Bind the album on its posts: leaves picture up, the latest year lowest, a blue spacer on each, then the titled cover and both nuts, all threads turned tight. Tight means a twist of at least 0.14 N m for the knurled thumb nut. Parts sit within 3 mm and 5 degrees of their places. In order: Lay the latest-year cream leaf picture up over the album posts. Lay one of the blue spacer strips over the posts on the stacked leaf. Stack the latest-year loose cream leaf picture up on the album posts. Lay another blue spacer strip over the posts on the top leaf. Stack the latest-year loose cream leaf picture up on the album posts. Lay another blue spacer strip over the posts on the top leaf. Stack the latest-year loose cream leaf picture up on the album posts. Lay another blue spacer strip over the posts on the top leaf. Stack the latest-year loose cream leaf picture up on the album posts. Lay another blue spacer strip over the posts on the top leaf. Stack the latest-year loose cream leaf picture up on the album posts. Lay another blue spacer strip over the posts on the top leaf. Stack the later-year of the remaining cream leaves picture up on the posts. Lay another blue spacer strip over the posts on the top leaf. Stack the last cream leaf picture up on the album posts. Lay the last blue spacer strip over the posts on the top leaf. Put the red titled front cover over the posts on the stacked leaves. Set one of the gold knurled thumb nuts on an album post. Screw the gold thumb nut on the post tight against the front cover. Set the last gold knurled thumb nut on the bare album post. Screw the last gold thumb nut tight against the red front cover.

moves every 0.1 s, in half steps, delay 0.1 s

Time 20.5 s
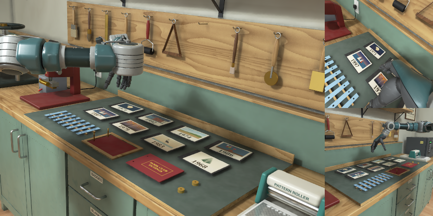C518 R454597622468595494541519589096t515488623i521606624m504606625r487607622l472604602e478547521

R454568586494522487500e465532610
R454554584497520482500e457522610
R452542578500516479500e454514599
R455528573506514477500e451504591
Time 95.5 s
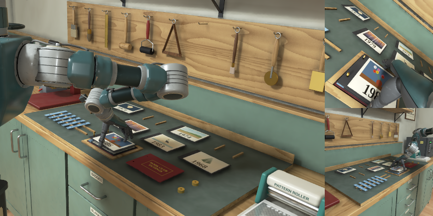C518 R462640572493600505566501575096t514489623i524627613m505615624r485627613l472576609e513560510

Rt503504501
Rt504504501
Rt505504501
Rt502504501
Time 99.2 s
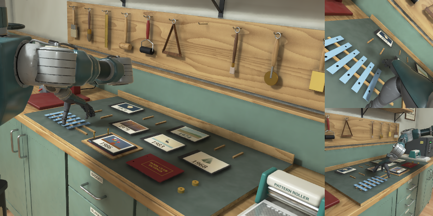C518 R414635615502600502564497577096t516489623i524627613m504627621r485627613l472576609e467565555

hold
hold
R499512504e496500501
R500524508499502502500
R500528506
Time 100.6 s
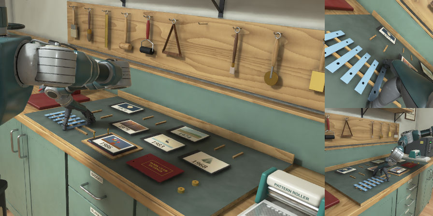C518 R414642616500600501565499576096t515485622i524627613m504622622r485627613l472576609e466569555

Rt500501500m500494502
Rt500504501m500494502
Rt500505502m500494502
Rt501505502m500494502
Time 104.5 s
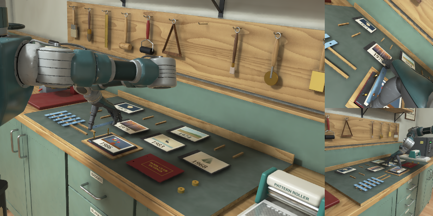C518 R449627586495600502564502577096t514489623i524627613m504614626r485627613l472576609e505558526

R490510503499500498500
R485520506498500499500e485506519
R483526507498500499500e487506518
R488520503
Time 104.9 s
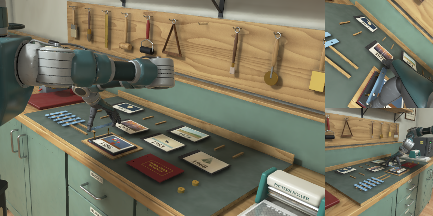C518 R447630587496600500564502577096t514489623i524627613m504614626r485627613l472576609e503559528

R496516499
R499510498
R501506498
R501506496
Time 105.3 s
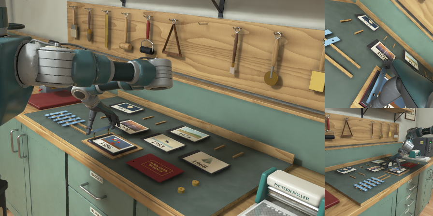C518 R446633587496600500564502577096t514489623i524627613m504614626r485627613l472576609e502560529

R501506498
R498508499
R498514499
R498522499
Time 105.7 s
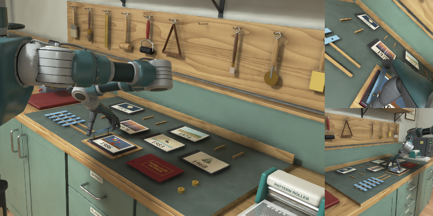C518 R447635587496600500564502577096t514489623i524627613m504614626r485627613l472576609e502561529

R498526499
R498524499
R497514497
hold
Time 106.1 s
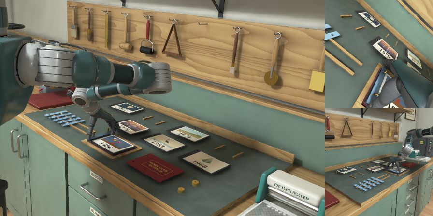C518 R447640587496600501564502577096t514489623i524627613m504614625r485627613l472576609e501563530

Rt502505501
Rt503504501
Rt504504501
Rt501504501
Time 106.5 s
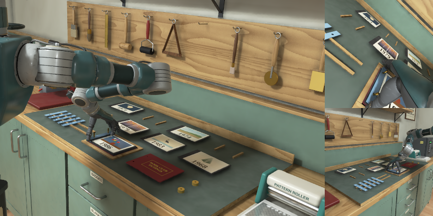C518 R447640587497600501564502577096t517489623i524627613m504614625r485627613l472576609e501563530

Rt499504501
R498500499t497504501
Rt499500500m500506498
hold
Rm501506498
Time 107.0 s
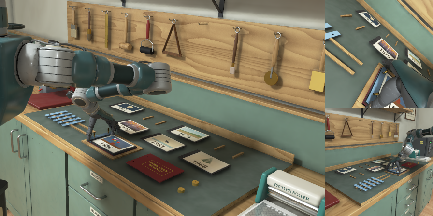C518 R447640587496600500564502577096t516489623i524627613m504618624r485627613l472576609e501564530

Rm500506497
Rm500504498
Rm500502499
hold
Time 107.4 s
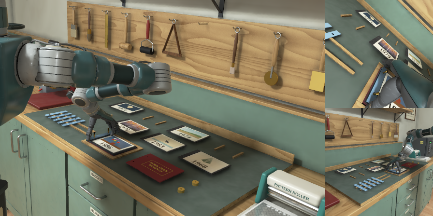C518 R447640587496600500564502577096t516489623i524627613m504624622r485627613l472576609e501564530

hold
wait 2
R497486497
R497472497
R497454497e508474498
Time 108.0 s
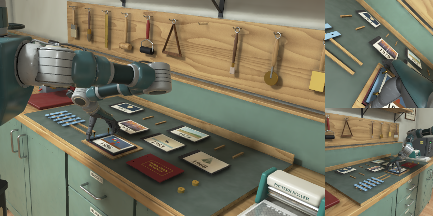C518 R447639587496600500564502577096t516489623i524627613m504624622r485627613l472576609e501563529

R497446497m500501500
R498450499m500502499
R498464499m500502499
R498480499
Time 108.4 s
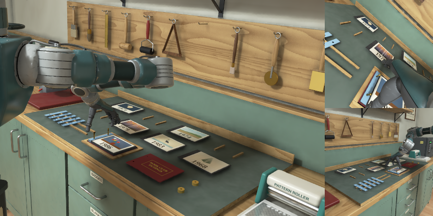C518 R446628586496600500564502577096t516489623i524627613m504626621r485627613l472576609e503558529

hold
hold
hold
R520500498
R549500496
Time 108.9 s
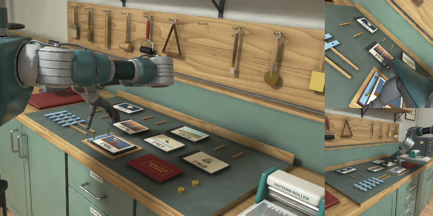C518 R446627586496600500564502577096t516489623i524627613m504626621r485627613l472576609e503557529

R583500493502502499500e542486436
R604500493e548482420
R623500494504504499500e548482407
R633502493e545486397
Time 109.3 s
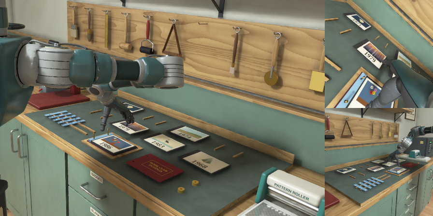C518 R468628585496600502565501576096t516489623i524627613m504626621r485627613l472576609e513554512

R637502490e536490400
R635502490501502498500e526490411
R631500491503504497500e518488426
R623502494504504499500
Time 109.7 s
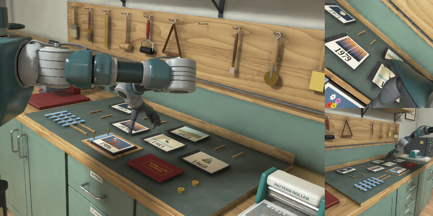C518 R493628584497600503566500575096t516489623i524627613m504626621r485627613l472576609e518553498

R598512495
R569522495502502499500
R537526498
R514524498
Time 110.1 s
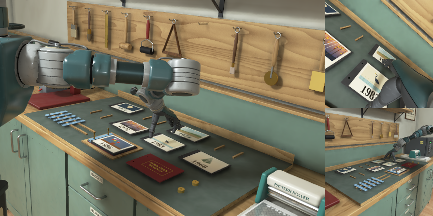C518 R512632583497600504567499574096t516489623i524627613m504626621r485627613l472576609e519552489

R499516498
R497510497
hold
hold
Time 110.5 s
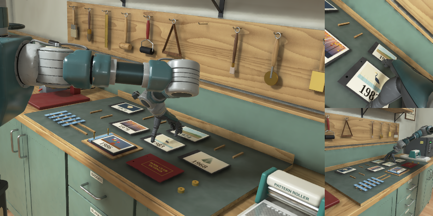C518 R512635583497600504567499574096t516489623i524627613m504626621r485627613l472576609e519552489

hold
R496510501
R496522501
R496528499
R497526497
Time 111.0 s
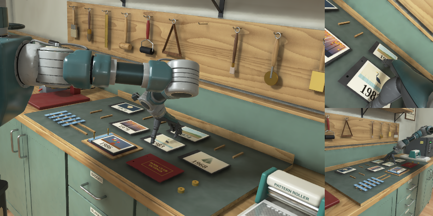C518 R512637583497600504568499574096t516489623i524627613m504626621r485627613l472576609e519553490

R498520499
R498514499
R498506499
hold
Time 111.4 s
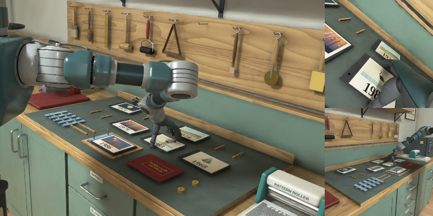C518 R512642583497600504568499574096t516489623i524627613m504626621r485627613l472576609e519554492

hold
Rt499495498m500494502
hold
Rt499497499m500494502
Rt500503501m500494502
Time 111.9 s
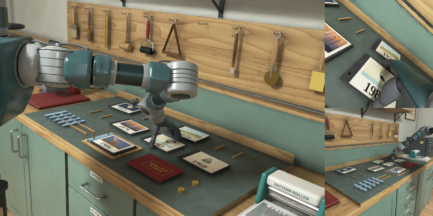C518 R512642583497600504568499574096t515486622i524627613m504622622r485627613l472576609e519554492

Rm500494502
Rt500502501m500494502
Rt500501501m500494502
Rt500502501m499494502
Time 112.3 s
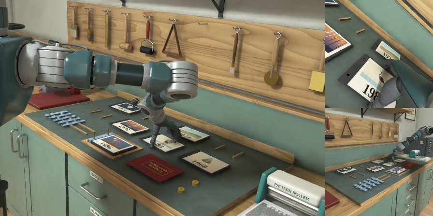C518 R512642583497600504568498574096t515487622i524627613m504615624r485627613l472576609e519554492

Rt500502500m499494501
Rt500501500m499494501
Rt500502500
Rt499502501
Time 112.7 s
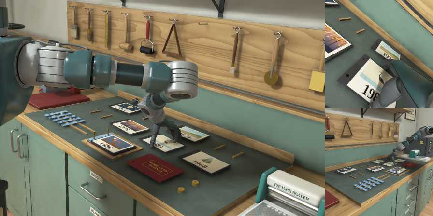C518 R512642583497600505568498574096t515486622i524627613m503613625r485627613l472576609e519554492

R497500497
R497504497
R497508497
R498510499t500501500
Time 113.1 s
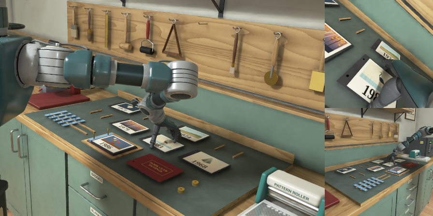C518 R512642583498600505567498574096t515485622i524627613m503612625r485627613l472576609e519554492

R498506499t501501500
R499494498
R499478496
R495454497
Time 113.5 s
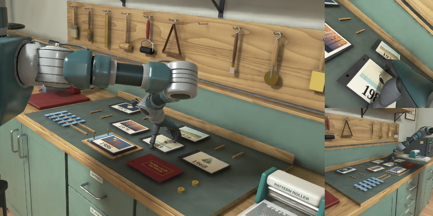C518 R512641583498600504568498574096t516484621i524627613m503611625r485627613l472576609e519554492

R489438499t499503501
R483440499
R477454500t498503501m500496501
R483474499
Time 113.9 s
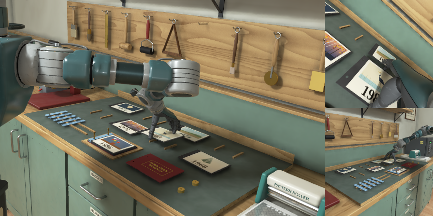C518 R509630583497600504567498574096t515484621i524627613m503611625r485627613l472576609e519552489

R491490498500502500500
Rt500503501
hold
R495498497
R474498491502498499500
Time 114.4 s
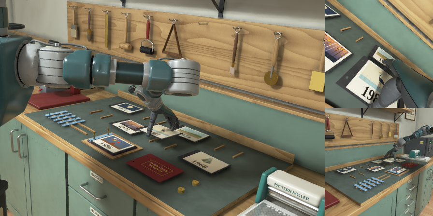C518 R508629583497600504568499573096t514484621i524627613m503610625r485627613l472576609e519552489

R449496481502498501500
R414494471503496503500
R389494461503496503500e501496510
R373494456504496505500
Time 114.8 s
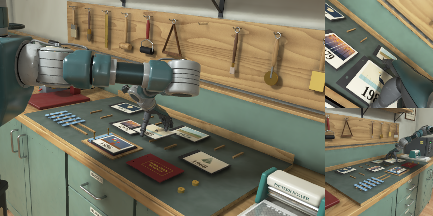C518 R499629580496600506567498574096t515484621i524627613m503610625r485627613l472576609e519552488

R371492458504496505500
R389498461504496505500
R412502469503496503500
R444508479
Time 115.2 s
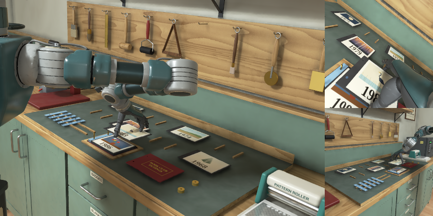C518 R473628572493599509565497576096t515484621i524627613m503610625r485627613l472576609e518554496

R466512489
R486514496
R493510498
hold
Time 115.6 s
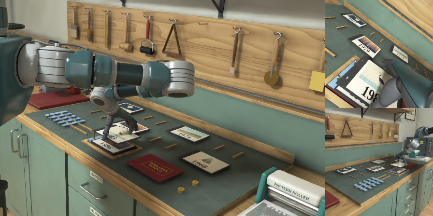C518 R467631570493599509564498577096t515484621i524627613m503610625r485627613l472576609e517556500

hold
hold
R489500505
R479502512
R475506515
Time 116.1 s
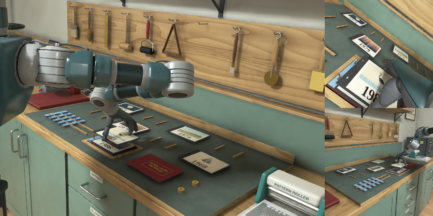C518 R466631570493599509564498577096t515484621i524627613m503610625r485627613l472576609e517556500

R481506512500498500500
R489508505
R496508499
R497510497
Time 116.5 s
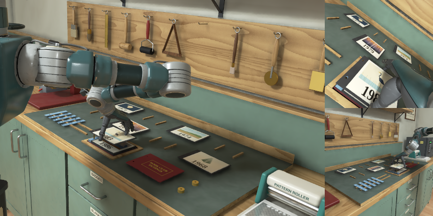C518 R462632573492599509564498577096t515484621i524627613m503610625r485627613l472576609e515558505

R497512497
R498518499e499500504
R498526499
R498528499
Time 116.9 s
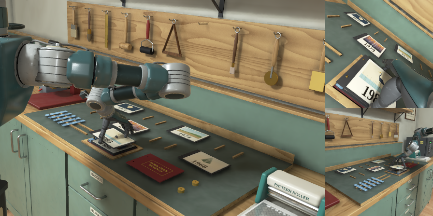C518 R462636573492599509564498577096t515484621i524627613m503610625r485627613l472576609e514559507

R497528497
R499516498
Rt501503501
Rt501502501
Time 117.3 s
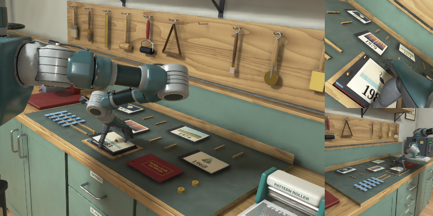C518 R462640573493599509564498577096t515484621i524627613m503610625r485627613l473576609e514560508

Rl501499501
Rt500503501m500506498l501498501
Rl500499501
R498502499t499502500m500506498
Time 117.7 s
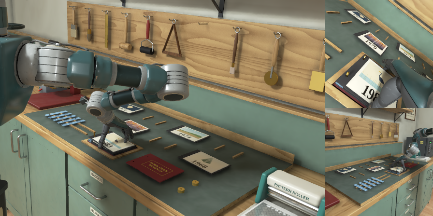C518 R462640573493599509564498577096t516484622i524627613m503613625r485627613l473576610e514560508

Rt498501500m500506498l499501499
Rl498502499
Rm500503499
Rm500502500
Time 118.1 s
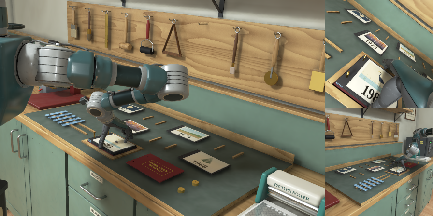C518 R462641573493599509564498577096t514485621i524627613m503622622r485627613l472577609e514561508

hold
Rt501501500m500502500l501499500
Rt502501500m500502499l502498501
Rm500502499
Rt502501500l502498500
R498500499501500502500m500501500l501498500
Rl499500500
Rm500501500l498501500
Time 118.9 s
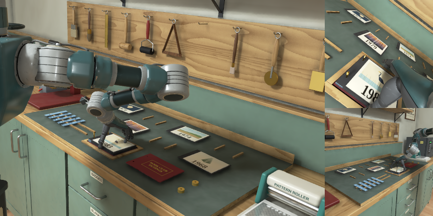C518 R462640573492599509564498577096t517485621i524627613m503625621r485627613l474576610e514560507

R498498499l497502499
R497484497l496502499
R495464497t499501500
R488442503l501500500
R479434514499500498500m501501499l502499501
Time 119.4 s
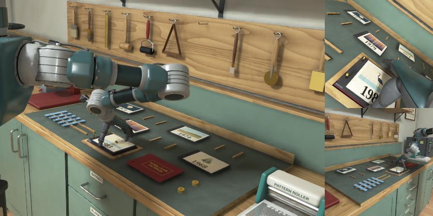C518 R462636573492599509564498577096t516486621i524627613m503625621r485627613l470578609e515558506

R451452541499500496500e478488560
R423478566496500495500l501499500e451500606
R404496584496500495500e428508627
R398500588496502495500e416516620
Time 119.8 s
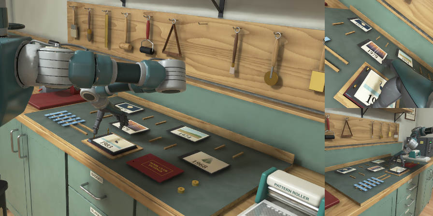C518 R451628582494600507564498577096t516486621i524627613m504626620r485627613l472577609e506558525

R398500588498502494500e407514610
R398500586496500495500e401514597
R398498588498500494500e393508589
R398500588498500494500e389508578
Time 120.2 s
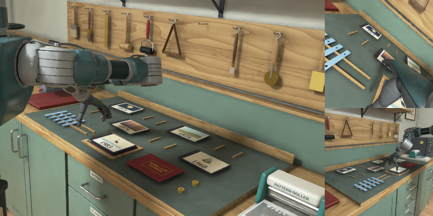C518 R433628598497600505564498577096t516486621i524627613m504626620r485627613l472577609e491560541

R402500585499500496500e390508565
R410502576497500497500e394510551
R431512557499500496500e411512536
R451520541
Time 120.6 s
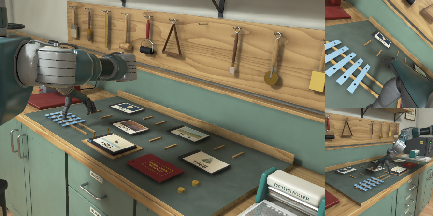C518 R414629616500600502564499577096t516486621i524627613m504626620r485627613l472577609e468562555

R475524522
R488522510
R496516501
R497510497
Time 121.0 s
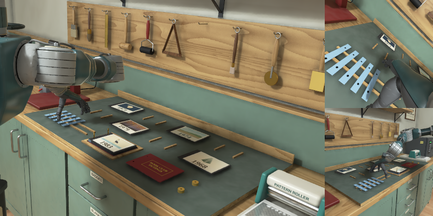C518 R407634622501600502564498577096t516486621i524627613m504626620r485627613l472577609e459565558

hold
hold
hold
R501512504499502498500
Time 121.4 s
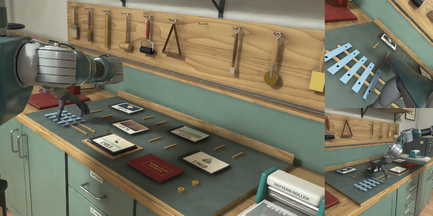C518 R407634622501600502564498577096t516486621i524627613m504626620r485627613l472577609e459565558

R500526508
R500532508
R499528502
R499520498500500500500
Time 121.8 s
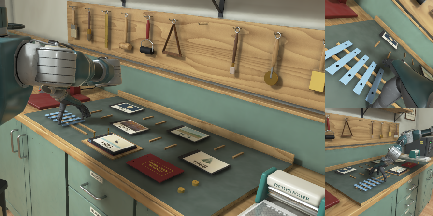C518 R408640623502600501565498576096t516486621i524627613m504626620r485627613l472577609e457568558

R499516498
R498508499
hold
hold
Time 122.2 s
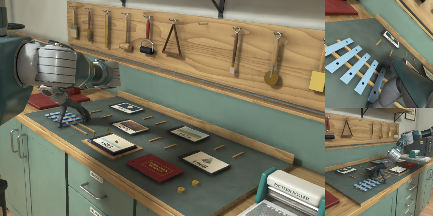C518 R408642623501600501565498576096t516486621i524627613m504626620r485627613l472577609e456570558

hold
R499498498
hold
hold
R498498499
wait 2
Rt500506502m500494502
Rt500508503m500494503
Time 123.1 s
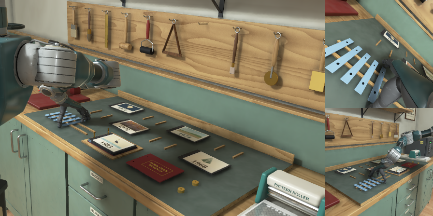C518 R408642623501600501565498576096t516486621i524627613m504626620r485627613l472577609e456570558

Rm500494502
Rm500494502
Rt500501500m500494502
Rt499500500m500494502
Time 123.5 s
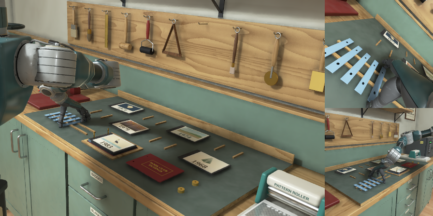C518 R407642623501600501565498576096t516492623i524627613m504619623r485627613l472577609e456570558

Rt499502501m501494502
Rt499505501
Rt500507502
Rt500508502
Rt500509502
